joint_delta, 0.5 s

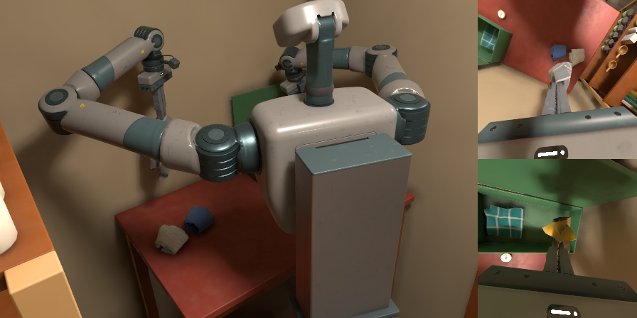R joints 92 26 -95 75 -105 91 32, 764 -236 251, 17 -26 -95, 26 -92 30, 3. L joints 105 59 -82 112 -77 106 -70, 533 346 421, 3 1 -100, -82 57 -2, 2. Torso joints 794. Base. Camera -766 358 980, 85 -17 -50, -24 -97 -7

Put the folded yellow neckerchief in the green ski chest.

R463506498457430446470497 L500500501499501501500504 B500500500
